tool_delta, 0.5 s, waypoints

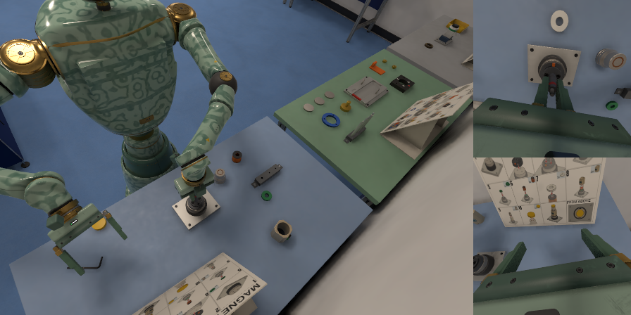R -280 696 153, 61 57 -55, -67 0 -74, 110. L -58 748 351, 0 100 0, 84 0 55, 15. Base. Camera 855, 9 82 56, 99 -10 0

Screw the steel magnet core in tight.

R500499500 L500502500500500629485 B500500500
